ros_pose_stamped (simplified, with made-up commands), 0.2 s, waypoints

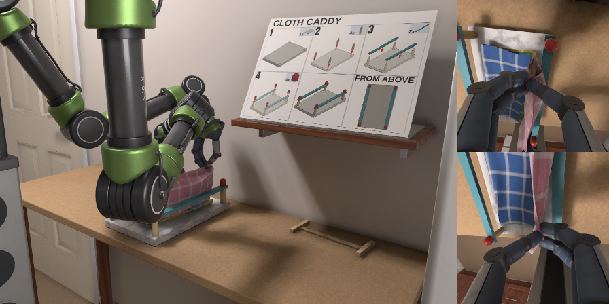R 389 24 164, 0 24 -97, 0 -97 -24, 0, tips 0 5 141, 12 17 145, -12 16 145. L 578 19 162, 0 3 -100, 0 -100 -3, 0, tips 0 0 143, 12 -14 144, -12 -12 146. Base. Camera -344 -738 501, 78 57 -24, 59 -81 1
right_pose: {position: {x: 0.3893, y: 0.0244, z: 0.1638}, orientation: {x: -0.993, y: -0.001, z: -0.001, w: 0.119}}
right_gripper: {position: 0.0000}
right_thumb: {thumb_x: 0.0000, thumb_y: 0.0045, thumb_z: 0.1410}
right_index: {index_x: 0.0115, index_y: 0.0172, index_z: 0.1452}
right_middle: {middle_x: -0.0115, middle_y: 0.0161, middle_z: 0.1452}
left_pose: {position: {x: 0.5785, y: 0.0186, z: 0.1617}, orientation: {x: -1.000, y: 0.000, z: 0.001, w: 0.016}}
left_gripper: {position: 0.0000}
left_thumb: {thumb_x: 0.0000, thumb_y: -0.0002, thumb_z: 0.1426}
left_index: {index_x: 0.0115, index_y: -0.0141, index_z: 0.1441}
left_middle: {middle_x: -0.0115, middle_y: -0.0122, middle_z: 0.1461}
base: {forward: 0.0000, left: 0.0000, turn_left: 0.000}

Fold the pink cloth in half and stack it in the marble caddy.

right_pose: {position: {x: 0.3896, y: 0.0331, z: 0.1497}, orientation: {x: -0.992, y: -0.002, z: -0.001, w: 0.122}}
right_thumb: {thumb_x: 0.0000, thumb_y: 0.0116, thumb_z: 0.1371}
right_index: {index_x: 0.0115, index_y: 0.0098, index_z: 0.1427}
right_middle: {middle_x: -0.0115, middle_y: 0.0082, middle_z: 0.1424}
left_pose: {position: {x: 0.5792, y: 0.0278, z: 0.1480}, orientation: {x: -1.000, y: 0.000, z: 0.000, w: 0.026}}
left_gripper: {position: 0.0003}
left_thumb: {thumb_x: 0.0000, thumb_y: -0.0104, thumb_z: 0.1366}
left_index: {index_x: 0.0115, index_y: -0.0102, index_z: 0.1424}
left_middle: {middle_x: -0.0115, middle_y: -0.0003, middle_z: 0.1414}
